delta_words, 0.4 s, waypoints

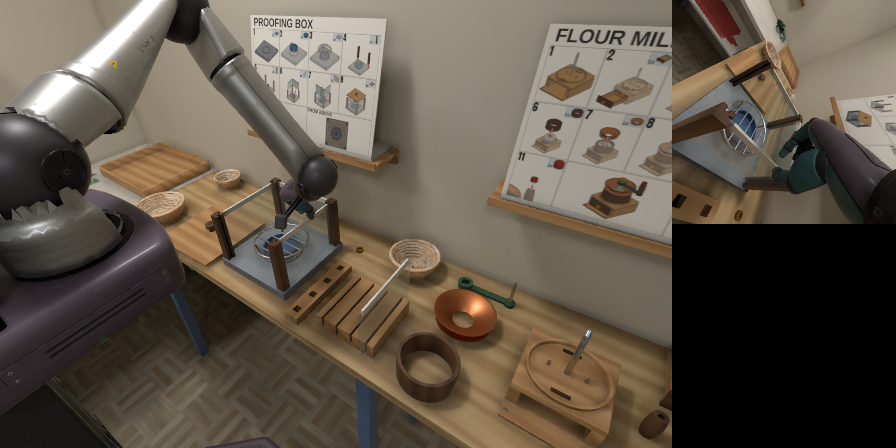R -107 498 737, 21 89 40, -76 -12 64, 7, tips 15 31 125, 15 63 126, 7 44 74, -10 40 66, -22 39 59. Base. Camera 702, -4 59 81, 100 6 0

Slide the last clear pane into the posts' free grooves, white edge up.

R right 112 up 12 near 128 tipaway 1 tipleft 1 open 1t500501500i500500500m500500500r500500500l500500500 B500500500
